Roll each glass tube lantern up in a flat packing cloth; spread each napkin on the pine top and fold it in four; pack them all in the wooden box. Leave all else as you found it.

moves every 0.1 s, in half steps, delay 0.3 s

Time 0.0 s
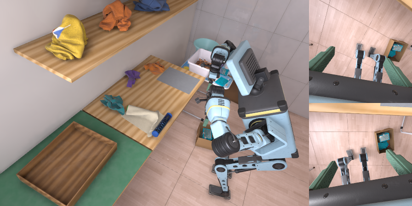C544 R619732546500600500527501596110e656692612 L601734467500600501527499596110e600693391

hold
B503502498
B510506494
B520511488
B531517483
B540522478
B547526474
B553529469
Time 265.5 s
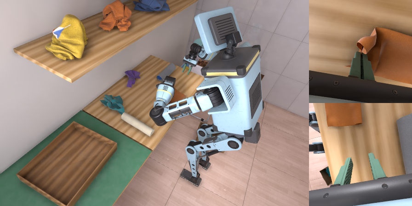C544 R589758614477593470415495552037e673735642 L551780543502600503559496581003e530735468

L517474518497500501500e485468533
L514478515e484468527
L510484511e488474521
R500498500 L506490506e492480514
Le496488507
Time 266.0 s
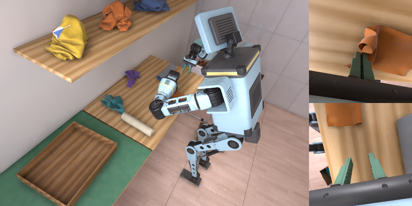C544 R589758614477593470415495552037e674735642 L556772549500600500559499581003e528730477

L502500501500500500500
hold
hold
hold
L502494504
L504488509
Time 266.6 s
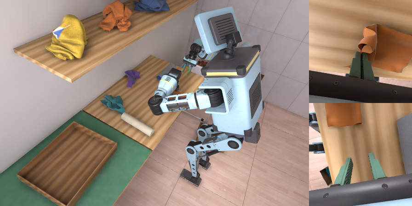C544 R589758614477593470415495552037e674735642 L557770550500600500559500581003e526726480

L510482515e496478523
L514476520e490466532
L514474523e494472534
L516474524e500482535
L518482525e502478536
L518496525499500502500e502474536
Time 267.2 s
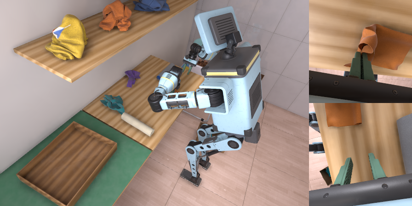C544 R589758614477593470415495552037e674735642 L559766553500600500559500581003e525722484

L518512525496500502500e507486535
L518522525
L519526523499500502500
L519528523498500503500
L518528525496500502500
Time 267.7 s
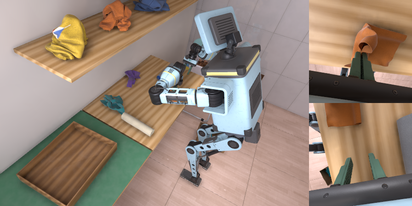C544 R589758614477593470415495552037e674734642 L564763560499600499559502581003e526717494

L518528525
L516526524499500502500
L515524521498500503500
L515524521
L515522521499500502500
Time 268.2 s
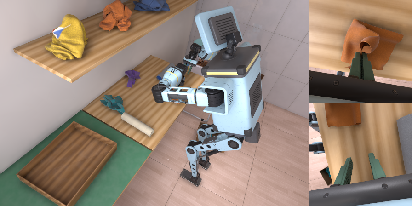C544 R589758614477593470415495552037e674734642 L569771566498600496559505581003e531721502

L515522518
L515522518499500502500
L514522520497500501500
L513518517
L511514513
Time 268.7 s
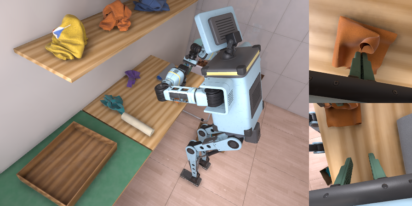C544 R589758614477593470415495552037e674734642 L573777572496600494559507581003e536723508

L507510509499500502500
hold
hold
hold
hold
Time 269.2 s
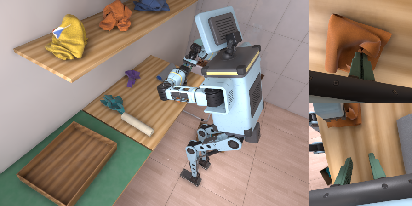C544 R589758614477593470415495552037e674734642 L576782576495600493559509580003e540725513

L498502499501500498500
L498504499504500498510
R501500503 L500506500505500496505
R502498504 L502506501506500494507
R505498508 L504502505507500497500
R507496511 L507502509504500498525
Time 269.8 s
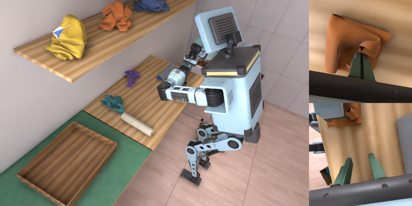C544 R589758614477593470415495552037e674734642 L576782576496600494559507581010e539726512

R508496514 L509502512504500498500
R510496515 L509502512504500498532e502496508
R510496515 L511500513
R509496517 L513500517501500498500
R509496517 L517500522
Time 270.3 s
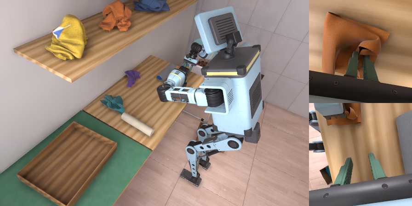C544 R591758617477593470415495552037e675733643 L577783578499600499559502581019e539727511

R511498516 L516502524
R510498518 L518500525
R510496518 L518500525
R508496514 L517496522
R507498511 L512488519503500499500
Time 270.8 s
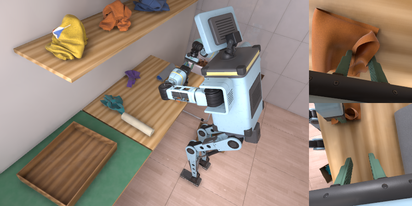C544 R593757621477593470415495552037e679731644 L581783583500600499559500581038e542727516

R507498509 L508474514504500498500
L505464508505500496500
R501500503 L502458501507500497500
L498456499507500497500
L497466501505500496500
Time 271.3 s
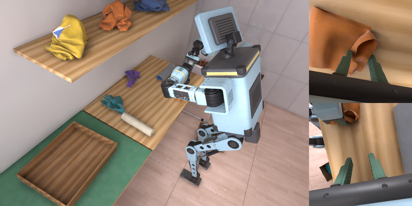C544 R596756625477593470415495552037e682729644 L585780588501600501559499581038e546726520

L499478502
L502490501
L502496501
hold
hold
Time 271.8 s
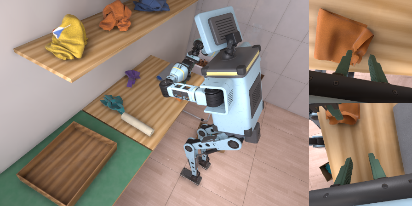C544 R596756625477593470415495552037e682729644 L585771588504600505559493580038e543723519

B503502501
B510508503
B520516506
L494502499 B529523509
B536528511
B539531512
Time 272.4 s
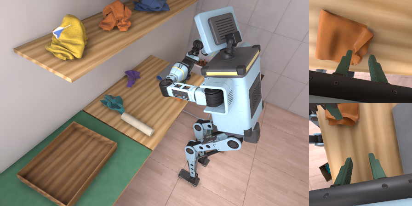C544 R594756625476592470414495551037e679729644 L583770588504600505559494581038e541723519

B538531512
B534528511
B528522509
B519514506
B508506503
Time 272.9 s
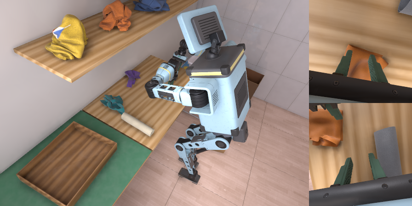C544 R562756620478593469412495548037e645729643 L553770583504600505555493583038e512723511

hold
hold
hold
hold
hold
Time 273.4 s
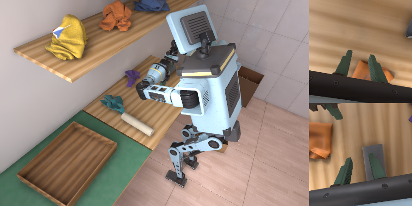C544 R552756618479593469411495546037e637729643 L543770581504600505554493584038e506723509

hold
hold
L491500499500504500500
L478500501500508500500
L464498502499516502500
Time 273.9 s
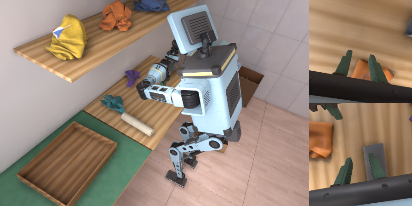C544 R552756618478593469411495546037e637729643 L544770581504600505554493584038e506723509

L450496502499522502500
L435496503499528502500
L428496503499532502497
L424496503498534503500
L424496503498534503500
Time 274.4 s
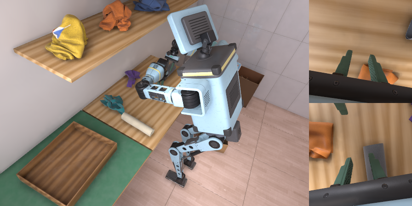C544 R552756618478593469411495546037e637729643 L536770581503600505563494578038e504721508

L424494503499534502500
L425494504497534501500
L424496503498534503500
L425496504498534503497e493474500
L428500503499534502500
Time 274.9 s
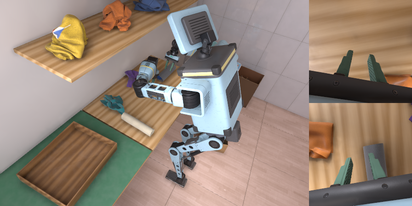C544 R552756618478593469411495546037e637729643 L516768582502600502584497555035e500715505

L431504505499534502500
L438512507499532502500
L444518508499530502500
L447524510502530501500
L450526510502528501497
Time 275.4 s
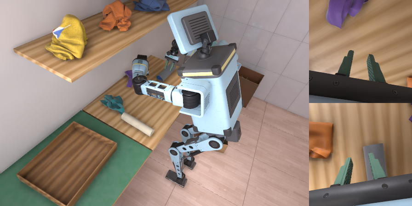C544 R552756618478593469411495546037e637729643 L496768584501600500597499525032e499710506

L455524508500526500500
L463520508500522500500
L474514505502516501500
L484510504502510501500
L490504501
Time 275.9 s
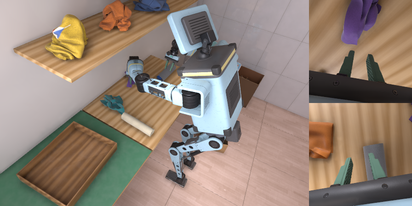C544 R552756618479593469411495546037e637729643 L482774586500600500600500499029e503710512

hold
L500500500499500502500
hold
hold
L500504500
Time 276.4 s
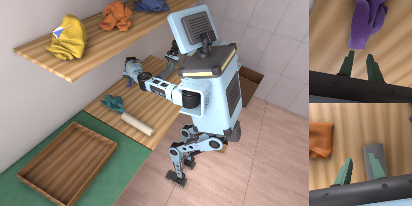C544 R552756618478593469411495546037e637729643 L478776587500600501600500491029e506710516

L499508502
L499514502501500503500
L500518500501500505500
L500520500500500507500
L499520502500500507500
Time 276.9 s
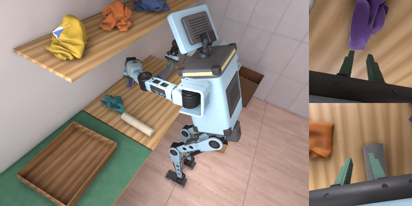C544 R552756618479593469411495546037e637729643 L478777587500600500600500490029e507710516

L499516502
L500510500501500503500
L500504500
hold
hold
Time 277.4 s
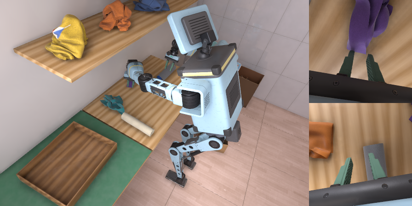C544 R552756618479593469411495546037e637729643 L478782587495600501599505491029e507713516

hold
L500508500
L500516500
hold
L500504500
hold
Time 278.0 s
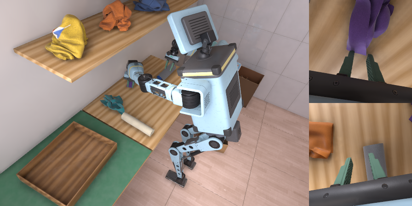C544 R552756618478593469411495546037e637729643 L477783587494600501599506491029e507714516

hold
hold
L500504500
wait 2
L498504499500500500495
L496504500500500500490
L493504500
L493504500498500499492
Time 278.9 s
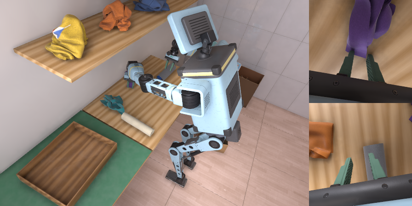C544 R552756618478593469411495546037e637729643 L477785588494600501599506490029e508714516

L493504500
L496504500500500500497
L494504499
L494504499
L494504499
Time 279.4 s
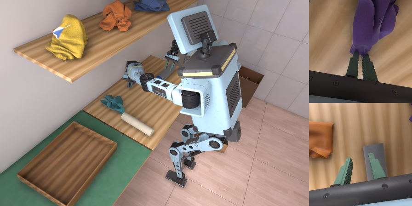C544 R552756618478593469411495546037e637729643 L476784588494600501599506490007e510714518

L496504500
L496504500499500502495
hold
hold
hold
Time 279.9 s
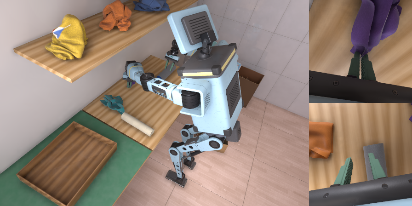C544 R552756618478593469411495546037e637729643 L475784588494600501599506491002e510713519

hold
L501498498
L501492498
L501482498
L502472497
L503464495
L505458496e476476481
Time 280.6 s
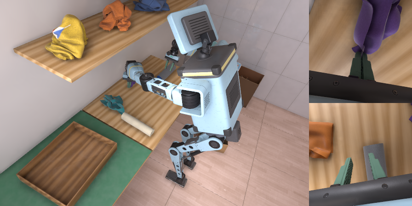C544 R552756618479593469411495546037e637729643 L475784588493600501599507491002e510713518

L506454494e473474479
L508450495501502503500e473476475
L510450495503504507500
L510440495508504510500
L512442491507504511500
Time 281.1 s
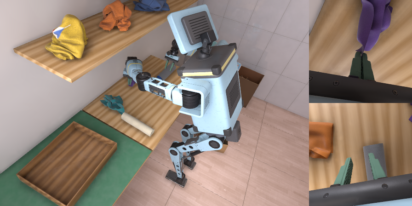C544 R552756618478593469411495546037e637729643 L476774586493600501599507491002e503708513

L512438491509506512500
L514438492509508512500
L514440492508506514500
L513446494506506513500e485470475
L510452495505506510500e487472478
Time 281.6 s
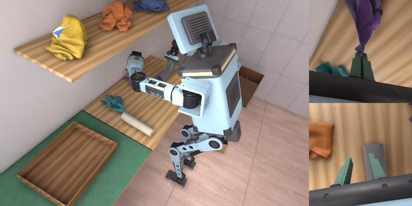C544 R552756618478593469411495546037e637729643 L479757584483598509597518487002e494701501

L508466495505504508500e491478488
L504478498504502505500e495490492
L503490499
hold
hold
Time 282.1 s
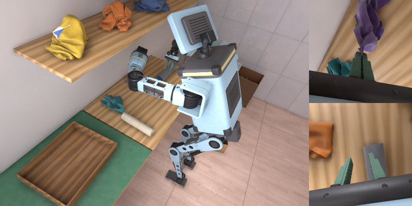C544 R552756618479593469411495546037e637729643 L482745582474595515594528483002e491696497

hold
hold
hold
hold
hold
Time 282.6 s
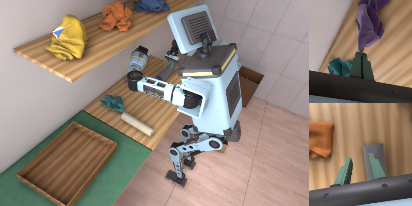C544 R552756618479593469411495546037e637729643 L483743582474595516594529483002e490695496

hold
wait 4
R499498497497500501500 L502492497501500503500
R499496495493500503500 L506484494501502505500
R496494491487502506500 L511472490504502509500
R496492488481502508500 L517460487506504513500
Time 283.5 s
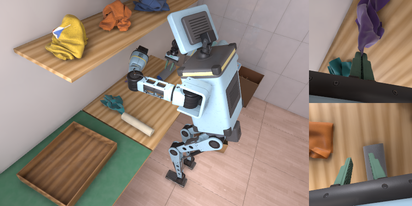C544 R552756618478593469411495546037e637729643 L483743582473595516594529483002e490695496

R495490485479502508500 L522448483508506519500
R493488484475502511500 L523442481507506520500
R494486483472504511500 L524440479507504520500
R494486483472504511500 L524440479509504520500e493462480
R492486481475502511500 L527440479509506520500
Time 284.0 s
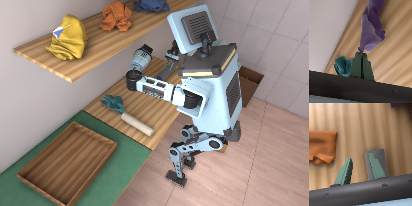C544 R551754616473586457412496548037e639730642 L486735579464591521590540482002e488691492

R492486481475502511500 L528442477506506517500
R491486483477502512500 L529442475505506515500
R491488483479502511500 L531444472502506513500
R491488480479502511500 L535446469501504510500
R492490479481502512500 L535450469500504507500e504464493
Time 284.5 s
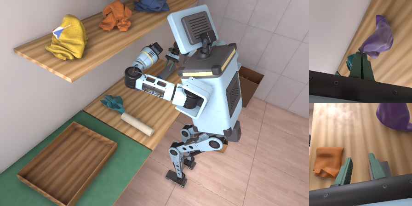C544 R549750610462568437414499551037e644735638 L494717572449580531579558481002e487681486

R490488478481502512500e506512490 L535450469499504506500e508440486
R491488480482502510500e501524482 L535448469499504506500e513420482
R492490481482502510500 L537450469500504507500e519420481
R491488480482502510500 L536452468500504507500e516440484
R491488483485502510500 L531456472500504504500e518448485
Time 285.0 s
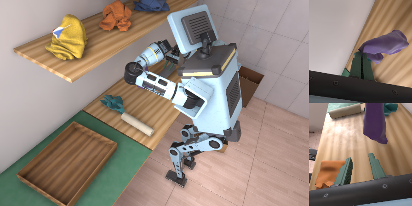C544 R546746605455552427415499553037e645740635 L503703564444575534573565478002e489667483

R492490486486502508500 L526462476498504503500e519448484
R495494490490500505500 L519472484498502503500e514462488
R497496493494500506500 L512482491
L505492496
hold
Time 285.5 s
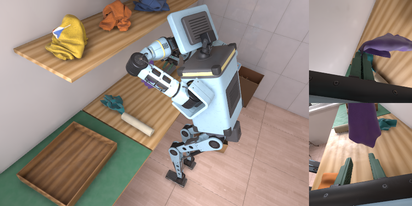C544 R544744601450538422416500554037e645745630 L511692556441573536569568476002e492654479

hold
hold
hold
hold
hold
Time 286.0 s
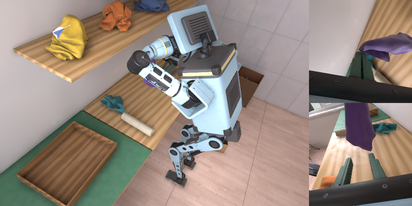C544 R544743600449534421416499554037e645746629 L513690555441572535569568475002e493651478

hold
hold
hold
hold
hold
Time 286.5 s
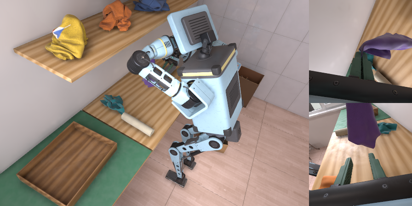C544 R544743600449534421416499554037e645746629 L513690555441572535569568475002e493651478

hold
hold
hold
hold
hold
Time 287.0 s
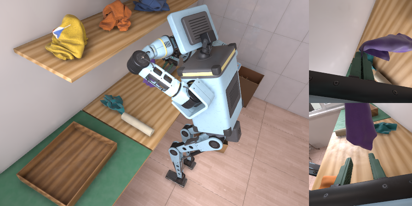C544 R544743600449534421416499554037e645746629 L513690555441572535569568475002e493652478

hold
hold
hold
hold
L500500500502500501500
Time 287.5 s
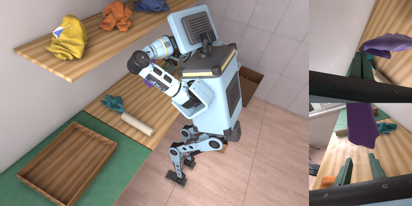C544 R544743600449534421416499554037e645746629 L513690555441572535569568475002e493652478

hold
hold
hold
hold
hold
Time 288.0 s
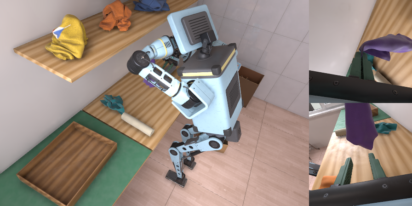C544 R544743600449534421416499554037e645746629 L513690555440572536568569476002e493652478

hold
hold
hold
hold
hold
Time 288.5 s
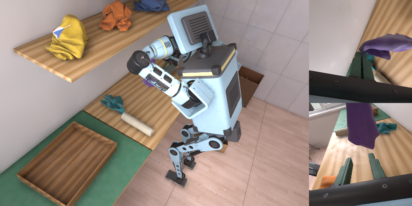C544 R544743600449534421416499554037e645746629 L513690555440572536568569476002e493652478

hold
hold
hold
hold
hold
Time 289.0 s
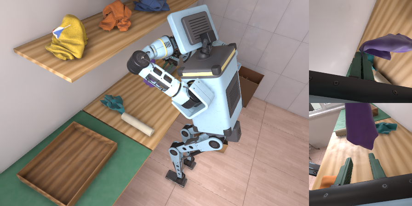C544 R544743600449534421416499554037e645746629 L513690555440572536568569476002e493652478

hold
hold
hold
hold
hold
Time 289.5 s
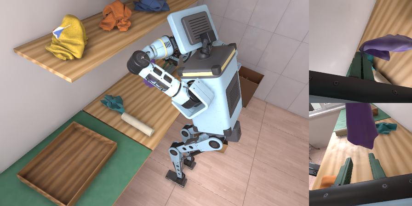C544 R544743600449534421416499554037e645746629 L513690555440572536568569476002e493652478

hold
hold
hold
hold
hold
hold
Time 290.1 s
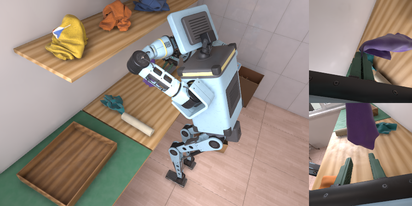C544 R544743600449534421416499554037e645746629 L513690555440572536568569476002e493652478

hold
hold
hold
R498500499 L500500500501498498500
R499500497498500499500 L501500498504496498500
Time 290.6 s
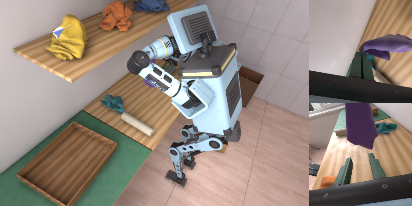C544 R544743600449534421416499554037e645746629 L513690555440572536568569476002e493652478

R499500497 L501500498508492495500
R498500496 L501502498509488493500
R497500493499502502500 L502502497512484491500
R497502493 L502502497516480489500
R498502492499500502500 L502500497520476486500
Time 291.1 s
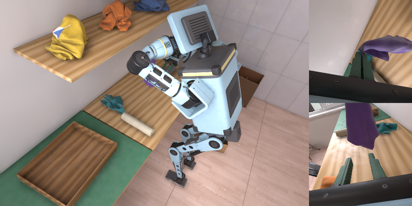C544 R544744600449534421416500554037e645746629 L513690555441572536571568482002e493652478

R496502491497500501500 L502500497521474485500
R496502491497502501500 L502502497521474485500
R496502491 L503502495521474485500e503490490
R496502491499500502500 L503502495521474485500e509476485
R496502491498500503500 L503502495521472485500
